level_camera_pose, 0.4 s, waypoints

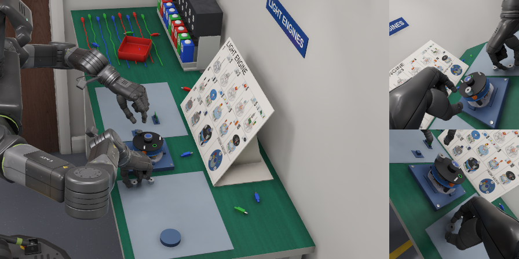R -82 1227 1346, 1 100 1, 75 -1 66, 13, tips 15 27 125, 15 64 126, 7 44 67, -10 42 59, -21 40 54. L -86 1145 1539, 36 91 -22, -80 42 42, 12, tips 15 -28 124, 15 -67 125, 6 -44 74, -10 -40 66, -21 -39 60. Base. Camera 1246, 5 60 79, 100 -8 0
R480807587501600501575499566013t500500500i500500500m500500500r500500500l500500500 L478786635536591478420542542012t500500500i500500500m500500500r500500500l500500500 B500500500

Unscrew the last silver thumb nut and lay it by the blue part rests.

R482797590512598517565480573013t500501500m499500503r500497505l501498505 L479785629514599494404515525011i499501500
